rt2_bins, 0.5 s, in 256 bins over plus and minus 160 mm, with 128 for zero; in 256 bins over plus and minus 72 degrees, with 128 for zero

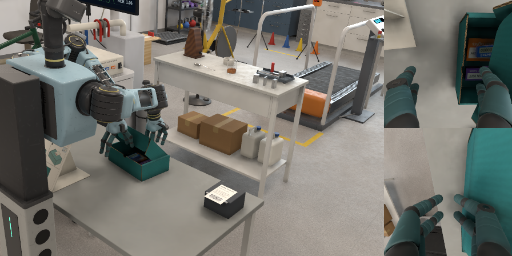R 572 12 80, 16 -1 -99, -98 10 -16, 19, tips 18 -17 131, 19 18 132, -19 19 132, -19 -17 131. L 349 32 125, 3 0 -100, 99 -10 3, 112, tips 19 65 131, 19 -66 131, -19 -66 131, -19 65 132. Base. Camera -728 -1196 968, 72 56 -41, 64 -77 7

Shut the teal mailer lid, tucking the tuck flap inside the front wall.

0 128 128 128 128 128 128 215 128 128 128 128 127 128 128 127 128 128 128 128 125 128 104 128 128 128 0 128 128 128 128 128 128 128 128 128 128 129 127 128 128 128
